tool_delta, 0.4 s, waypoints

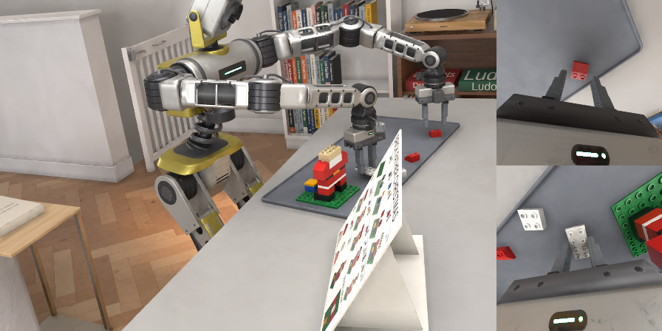R 250 678 1522, 0 100 0, -86 0 -51, 31. L 515 664 1776, 0 100 0, 100 0 2, 46. Base. Camera 717, -5 38 92, 99 13 0

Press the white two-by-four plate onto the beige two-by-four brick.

R503511421500500512490 L500500500 B500500500
